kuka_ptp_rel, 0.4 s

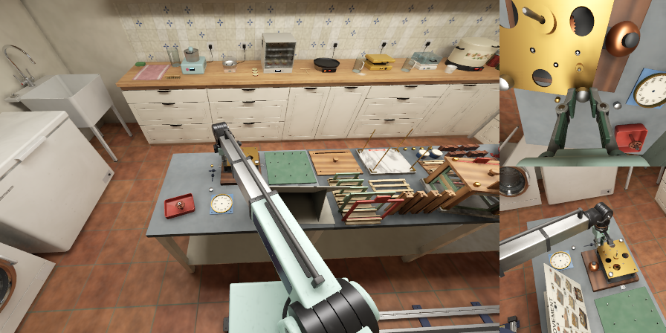R joints -21 86 172 172 0 -86 -82, 800 283 110, 0 0 -100, -98 -21 0, 23. Torso joints 711. Base. Head -2 48. Camera 34 167 900, 67 -3 -74, -4 -100 0

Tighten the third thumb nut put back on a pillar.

PTP_REL {A1 -0.01, A2 -0.01, A3 -0.2, A4 -0.2, A5 -0.05, A6 0.12, A7 51.30}
GRIP(0.0)
